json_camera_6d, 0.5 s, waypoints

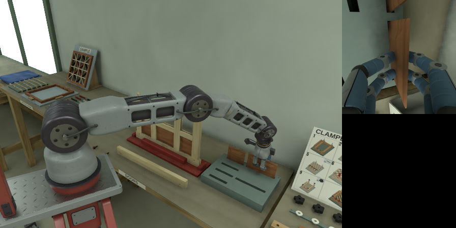R 443 244 1243, 19 74 65, 60 -61 52, 10, tips 18 -12 147, 18 14 146, -18 14 147, -18 -13 147. Base. Camera 872, 1 -89 -45
{"arm": {"position": [0.443, 0.244, 1.243], "rotation": [-0.775, -0.295, 0.558, 0.604, -0.605, 0.519], "gripper": 0.010, "thumb": [0.018, -0.012, 0.147], "index": [0.018, 0.014, 0.146], "middle": [-0.018, 0.014, 0.147], "ring": [-0.018, -0.013, 0.147]}, "base": [0.000, 0.000, 0.000]}

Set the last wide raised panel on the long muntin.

{"arm": {"position": [0.440, 0.140, 1.193], "rotation": [-0.774, -0.300, 0.558, 0.607, -0.602, 0.519], "gripper": 0.000, "thumb": [0.018, -0.001, 0.142], "index": [0.018, -0.001, 0.139], "middle": [-0.018, -0.004, 0.139], "ring": [-0.018, 0.006, 0.138]}, "base": [-0.001, 0.000, 0.000]}
